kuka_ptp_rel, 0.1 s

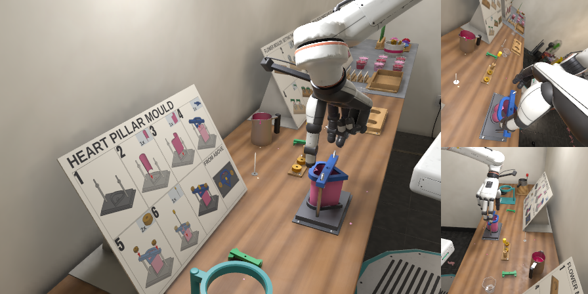R joints -63 25 91 -58 120 115, 342 380 152, 1 0 -100, 1 -100 0, 109, tips 21 1 177, 34 135 178, 9 128 178, -14 57 94, -30 55 85. Torso joints 426. Base. Camera 25 1139 560, 56 -69 -46, -77 -63 0

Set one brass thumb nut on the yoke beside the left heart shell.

PTP_REL {A1 1.53, A2 0.87, A3 -0.68, A4 0.78, A5 0.70, A6 1.42}
GRIP(87.6)
SET_thumb({thumb_x -0.3, thumb_y 3.1, thumb_z 0.0})
SET_index({index_x 0.0, index_y -3.5, index_z 0.2})
SET_middle({middle_x 0.0, middle_y -4.2, middle_z 0.0})
